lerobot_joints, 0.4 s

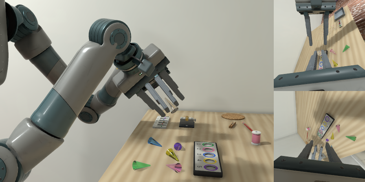R joints 41 -3 -25 108 -143 96 106, 664 100 176, 39 64 -67, -70 -27 -66, 55. L joints 24 26 -10 122 -125 75 -52, 656 152 161, 61 -64 -47, -76 -30 -58, 19. Torso joints 690. Camera 791 -621 336, -28 94 -17, 96 29 -1
{"right_j1.pos": 40.5, "right_j2.pos": -2.6, "right_j3.pos": -24.9, "right_j4.pos": 107.7, "right_j5.pos": -142.7, "right_j6.pos": 96.1, "right_j7.pos": 106.0, "right_grip.pos": 43, "left_j1.pos": 23.8, "left_j2.pos": 26.0, "left_j3.pos": -9.7, "left_j4.pos": 122.3, "left_j5.pos": -125.1, "left_j6.pos": 74.8, "left_j7.pos": -52.0, "left_grip.pos": 15, "t1.pos": 690.5}

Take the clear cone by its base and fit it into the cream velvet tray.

{"right_j1.pos": 44.5, "right_j2.pos": 1.3, "right_j3.pos": -26.3, "right_j4.pos": 111.2, "right_j5.pos": -137.3, "right_j6.pos": 98.4, "right_j7.pos": 112.0, "right_grip.pos": 43, "left_j1.pos": 34.9, "left_j2.pos": 25.1, "left_j3.pos": -15.3, "left_j4.pos": 111.1, "left_j5.pos": -129.8, "left_j6.pos": 88.8, "left_j7.pos": -39.9, "left_grip.pos": 0, "t1.pos": 689.8}
